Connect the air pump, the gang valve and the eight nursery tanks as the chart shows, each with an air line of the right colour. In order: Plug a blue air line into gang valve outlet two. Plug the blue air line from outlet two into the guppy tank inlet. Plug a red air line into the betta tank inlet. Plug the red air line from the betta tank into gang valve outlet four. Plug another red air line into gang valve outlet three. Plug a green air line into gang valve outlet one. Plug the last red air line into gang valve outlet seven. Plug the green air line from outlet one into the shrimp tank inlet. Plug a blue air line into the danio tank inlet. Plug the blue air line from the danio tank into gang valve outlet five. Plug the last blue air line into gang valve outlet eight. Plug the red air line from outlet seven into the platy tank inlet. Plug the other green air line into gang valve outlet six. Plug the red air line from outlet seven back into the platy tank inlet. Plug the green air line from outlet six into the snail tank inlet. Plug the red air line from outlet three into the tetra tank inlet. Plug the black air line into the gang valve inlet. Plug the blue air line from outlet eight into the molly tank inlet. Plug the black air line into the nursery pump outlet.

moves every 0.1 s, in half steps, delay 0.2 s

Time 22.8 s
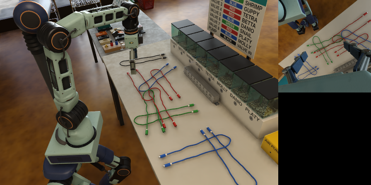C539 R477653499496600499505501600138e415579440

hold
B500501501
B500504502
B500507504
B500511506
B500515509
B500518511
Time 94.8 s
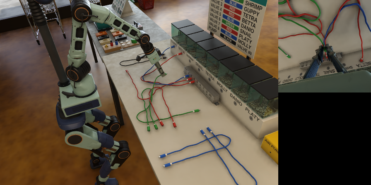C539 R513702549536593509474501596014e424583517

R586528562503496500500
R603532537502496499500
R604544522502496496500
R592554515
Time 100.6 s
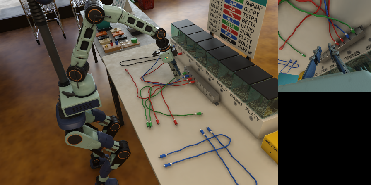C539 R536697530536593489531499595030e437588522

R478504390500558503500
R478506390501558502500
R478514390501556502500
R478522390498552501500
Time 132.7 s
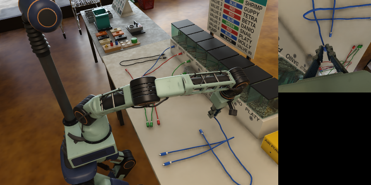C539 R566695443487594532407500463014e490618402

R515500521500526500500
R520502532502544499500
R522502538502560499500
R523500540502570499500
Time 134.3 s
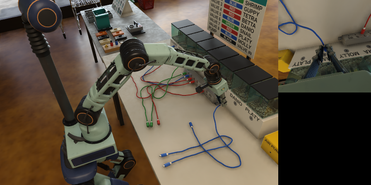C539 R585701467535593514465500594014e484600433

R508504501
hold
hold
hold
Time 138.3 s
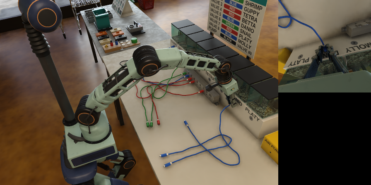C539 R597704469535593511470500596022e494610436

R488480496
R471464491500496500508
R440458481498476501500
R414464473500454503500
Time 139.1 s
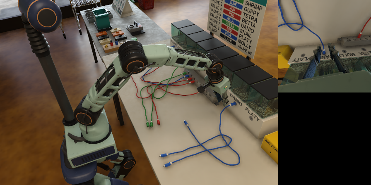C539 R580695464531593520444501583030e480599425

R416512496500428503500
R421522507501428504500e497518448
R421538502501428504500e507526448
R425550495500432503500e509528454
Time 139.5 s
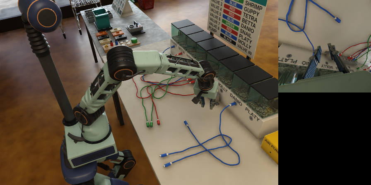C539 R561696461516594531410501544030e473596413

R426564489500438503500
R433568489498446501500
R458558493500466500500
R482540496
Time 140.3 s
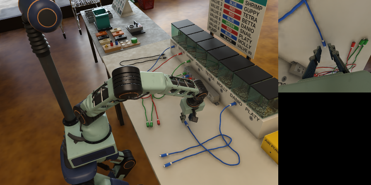C539 R538716459493594534402500479030e477606399

hold
R500508497499498498500
R502518496499496498500
R500524497500496500500
R502524499
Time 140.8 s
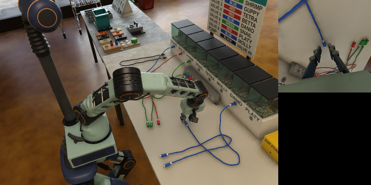C539 R538717459493594533402500479030e478607399

R502520499
R502516499
R500512500
hold
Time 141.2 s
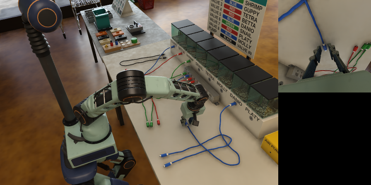C539 R539722458492594533403500477030e480609399

R498504501498500501490
R500504500498500501490
R500504500500500500490
R497504500500500500476
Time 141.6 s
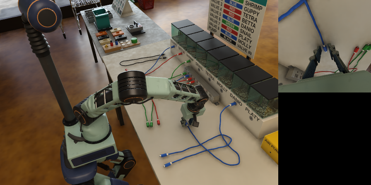C539 R539723458492594533403500477030e481610399

hold
hold
hold
hold
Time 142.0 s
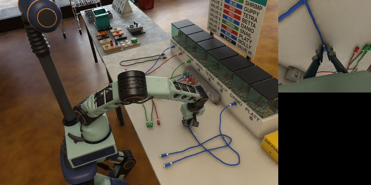C539 R539723458492594533403500477015e481610399

hold
R500494500
R500482500
R499464498
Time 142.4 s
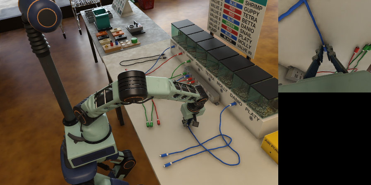C539 R539723458492594533403500477014e481610399

R500452500
R500446500
R500446500
R500446500
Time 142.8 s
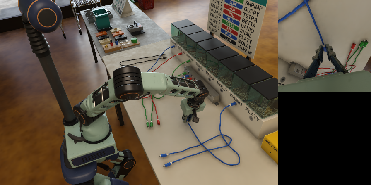C539 R539715458492594533403500477014e478606400

R501452502
R501470502
R500490500
hold
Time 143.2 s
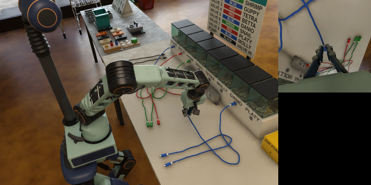C539 R539704458492594533403500477014e473602401

hold
R503492518500506500500
R506484543500514500500
R509476572500528500500
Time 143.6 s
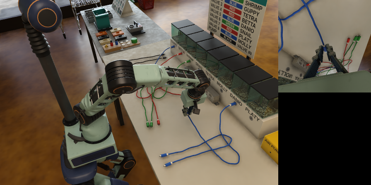C539 R539704459492594533403500477014e472601401

R510472593500542500500
R509474602499552498500
R509482602500558497500
R509490599502560499500
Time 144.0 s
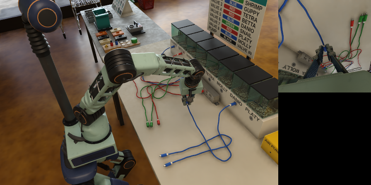C539 R541698476500594534400499502014e472597410

R511494598500560500500
R511500598500560500500
R511506598502562499500
R509514599500562497500
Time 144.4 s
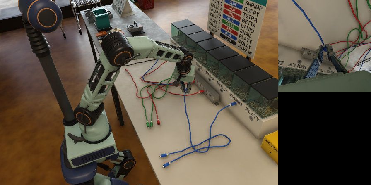C539 R543696497515594530411500545014e470591428

R511522598499560498500e510512596
R512536597499558498500e519526599
R518552590502556499500
R529568575500548497500
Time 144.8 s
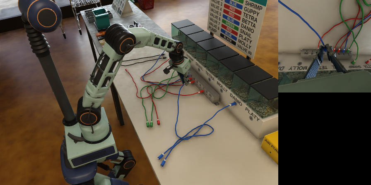C539 R546700519526594520440500580014e471591449

R538576554500536497500
R535562529502520499500
R524538510
R513516498
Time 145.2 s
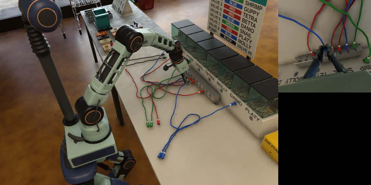C539 R552714534532594511467500595014e478602470

R506510498
hold
hold
hold
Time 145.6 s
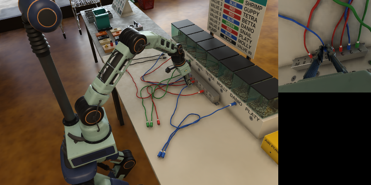C539 R555718534532594511468500595014e481606472

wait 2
R504500499
R507502500500502500500
R510504500
R510504500
R509504499499500498500
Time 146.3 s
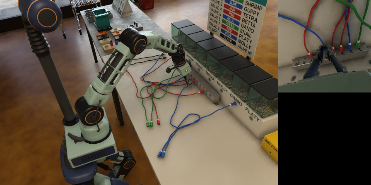C539 R556718534532594511469500595014e481607473

R508504501
R510502503500502500500
R510502500
R510502500
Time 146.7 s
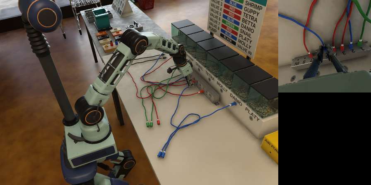C539 R558719534533594510469500595014e482608473

R511502502
R512500504
R510500503
R512500504499500498500
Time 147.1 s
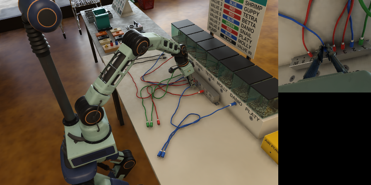C539 R560719534533594510470500595014e484609474

R515500504
R516500506
R519500506
R522498507
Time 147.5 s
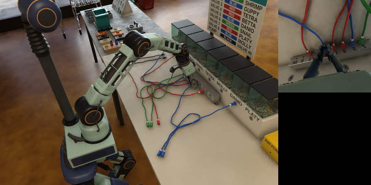C539 R561719535532594509470501595014e485611474

R525498507
R522498507
R525496507
R529496509
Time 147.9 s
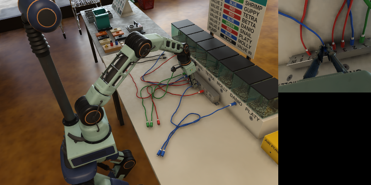C539 R563719535531595509470501595014e486613475

R503504500500500500500
hold
hold
R500502500
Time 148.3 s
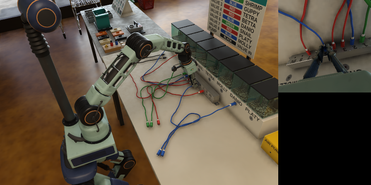C539 R563719536530595508470501595014e487614475

hold
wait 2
R500502500500500500510
R500502500500500500508
hold
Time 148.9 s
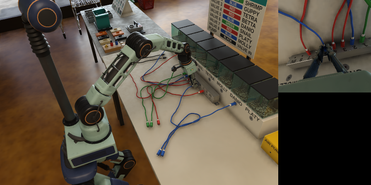C539 R563719536530595508470501595014e487613475

hold
R499496498
R491480494
R481460487500504500500
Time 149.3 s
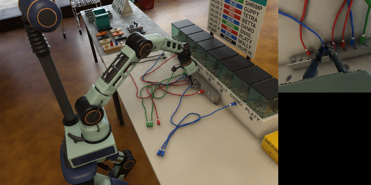C539 R563720536530595508470501595022e487613475

R466440463500514500500
R452434436500526500500
R448436414500538500500
R451448407498544501497
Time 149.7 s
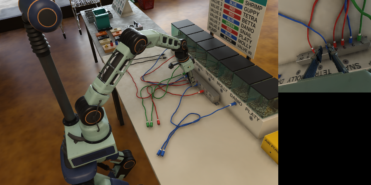C539 R558710530531595507477501597022e482606472

R453462403498548501500
R452470402498552501500
R454476400498554501500
R455484402498556501500
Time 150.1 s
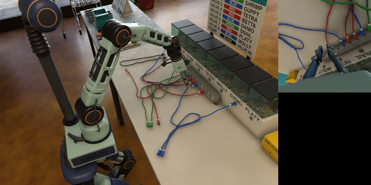C539 R546700510532595496510500600019e466592464

R455490402498558501500
R455492402498558501500
R456496404498560501500
R459498404498560501500
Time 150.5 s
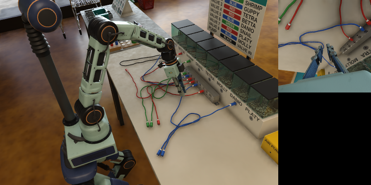C539 R536696489528595484549500587019e455585459

R459500404498560501500
R457500405497560500500
R456502404497560500500
R458504403498558501500
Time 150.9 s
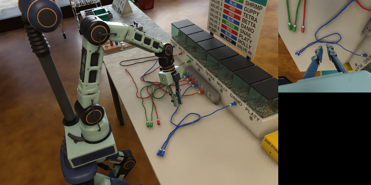C539 R527696468519595473582500557019e449582454

R459508401498556501500
R459512401498554501500
R456520401498554501500
R455526399497552500500
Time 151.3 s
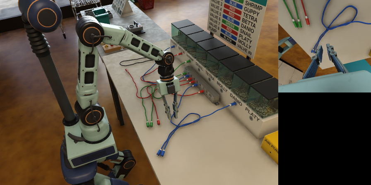C539 R517697447506594468598500518019e445581449

R455534399497548500500
R458540403498544501500
R460550406498540501500
R464556418497532500500
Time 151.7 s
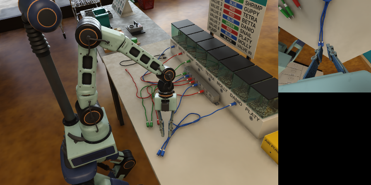C539 R507704425493594467598500480019e445580445

R476550449497520500500
R490536480
R499520496500502500500
R500508500
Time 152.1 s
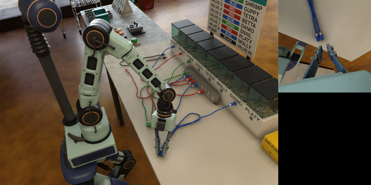C539 R501715411486594469592500460019e453582444

hold
hold
hold
R503502500
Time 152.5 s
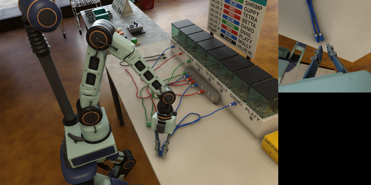C539 R500717411486594469591500459019e455583445

R504504499
R504506499
R503508498
R503508498499498498500
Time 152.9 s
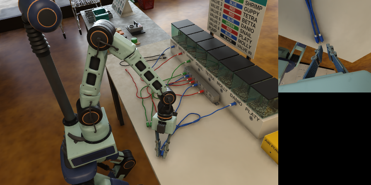C539 R501717410486594469591500460019e456584445

R502508499
R500510500500500500500
R500512500
R500512500e509504496
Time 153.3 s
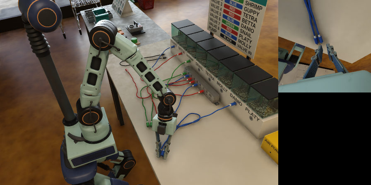C539 R501719410487594468592499460019e458584445

R498510501e508502494
R500510500
R500510500
R500510500
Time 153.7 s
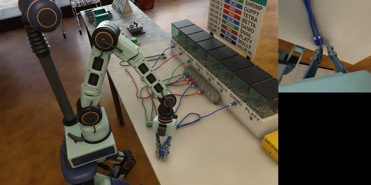C539 R501722410486594468592500460019e460585445

R500510500
R500512500
R500500500
hold
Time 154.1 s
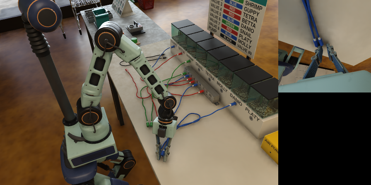C539 R501723410486594468592500460019e462586445

hold
hold
hold
hold
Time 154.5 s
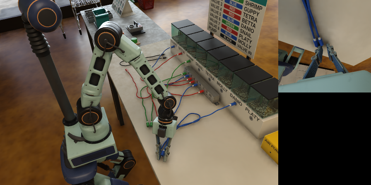C539 R501723410486594468592500460019e462586445

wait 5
R502498499
R508498497
R511500495
R515502494
R517500493
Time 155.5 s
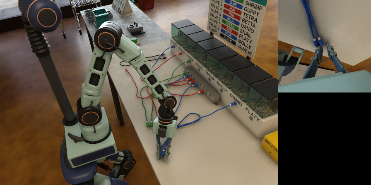C539 R502723410487594468592500460019e462586445

R514500495
R508500497
R498500501
R492500503
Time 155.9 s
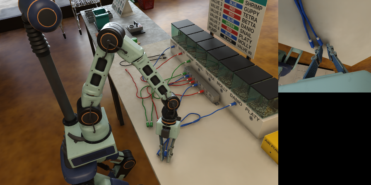C539 R505723409486594469592500460019e464587445

R492500503
hold
hold
hold
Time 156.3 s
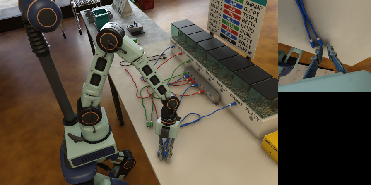C539 R504723409487594468592500460019e464587445

hold
R498500501500496500500
R497500502500490500500
R495500503500486500500
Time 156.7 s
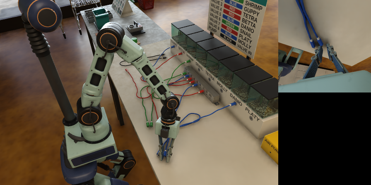C539 R504723409487594468592500460019e464587445

R493500505500482500500
R495500506500486500500
R500498507
R504500509
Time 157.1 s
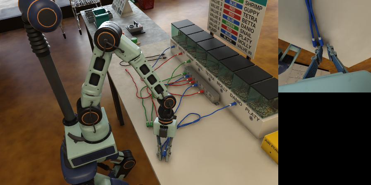C539 R503723410490594467596500471019e462586445

R504500512
R504500512
R503500510
R503502510
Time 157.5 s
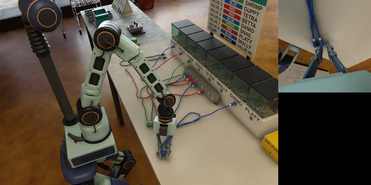C539 R504723412491594467596500472019e461586446

R503500510
R504500512
R504500512
R503500510
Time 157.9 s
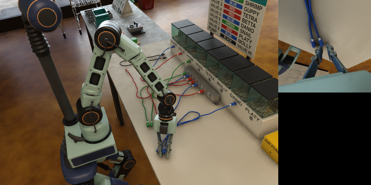C539 R504723414490594467596500472019e461586447

R504500509
R505500511
R504500512
R501502509
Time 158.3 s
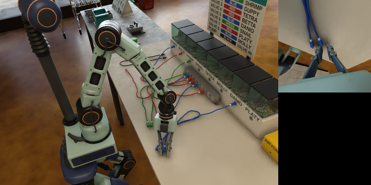C539 R505723417490594467596500472019e461586448

R500504503
R500508500
R500500500
hold
